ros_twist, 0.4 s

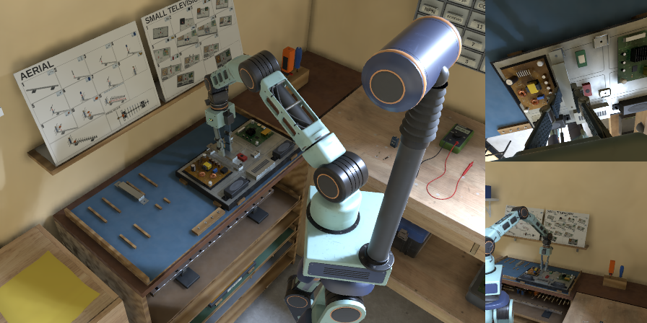R 409 -425 98, -11 8 -99, -55 -84 -1, 25. Base. Camera 173 936 1299, 9 -73 -68, -99 -14 1

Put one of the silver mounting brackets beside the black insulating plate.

twist: {linear: {x: 0.000, y: -0.006, z: -0.028}, angular: {x: 0.00, y: 0.00, z: 0.00}}
gripper: {position: 0.000}
cmd_vel: {linear: {x: 0.000, y: 0.000}, angular: {z: 0.000}}
